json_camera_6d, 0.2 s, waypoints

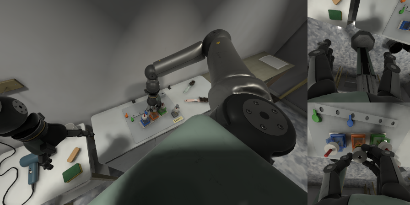R 2 42 778, 3 58 81, 75 -55 36, 31, tips 0 -23 146, 23 15 145, 0 26 147, -23 15 145. L -309 164 402, 0 60 80, 78 -50 38, 126, tips 0 76 145, 23 -74 147, 0 -74 147, -23 -74 147. Base. Head -39 53. Camera 802, 0 -60 -80
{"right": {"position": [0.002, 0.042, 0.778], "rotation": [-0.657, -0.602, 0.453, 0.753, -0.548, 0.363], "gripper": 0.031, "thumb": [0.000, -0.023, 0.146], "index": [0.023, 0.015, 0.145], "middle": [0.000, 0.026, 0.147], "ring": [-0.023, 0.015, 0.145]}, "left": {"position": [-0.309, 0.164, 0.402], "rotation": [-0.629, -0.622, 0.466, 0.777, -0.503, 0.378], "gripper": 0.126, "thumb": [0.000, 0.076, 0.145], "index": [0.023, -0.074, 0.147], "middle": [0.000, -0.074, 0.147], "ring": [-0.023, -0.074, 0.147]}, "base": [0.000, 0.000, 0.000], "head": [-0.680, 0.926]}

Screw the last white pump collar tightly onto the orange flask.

{"right": {"position": [0.002, 0.044, 0.781], "rotation": [-0.657, -0.603, 0.453, 0.753, -0.548, 0.363], "gripper": 0.016, "thumb": [0.000, -0.014, 0.143], "index": [0.023, 0.015, 0.145], "middle": [0.000, 0.012, 0.143], "ring": [-0.023, 0.015, 0.145]}, "left": {"position": [-0.309, 0.164, 0.402], "rotation": [-0.629, -0.621, 0.467, 0.777, -0.504, 0.377], "gripper": 0.126, "thumb": [0.000, 0.076, 0.145], "index": [0.023, -0.074, 0.147], "middle": [0.000, -0.074, 0.147], "ring": [-0.023, -0.074, 0.147]}, "base": [0.000, 0.000, 0.000], "head": [-0.679, 0.926]}
